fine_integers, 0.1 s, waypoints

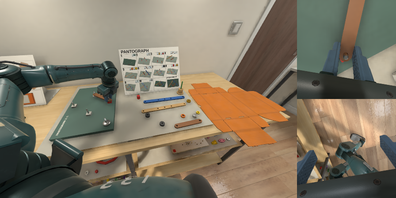R 247 -431 112, 0 0 -100, -84 -55 0, 110. L 444 448 52, 2 35 -94, 100 -8 0, 22. Base. Camera 108 34 428, 72 31 -63, 40 -92 0
24743,-43078,11185,-27613,14924,-1,11000,44424,44827,5248,-21086,-19501,-3760,2197,0,0,0

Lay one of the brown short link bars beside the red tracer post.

24743,-43069,11215,-27616,14925,3,11000,44433,44848,5171,-21093,-19472,-3783,2797,2,9,-3
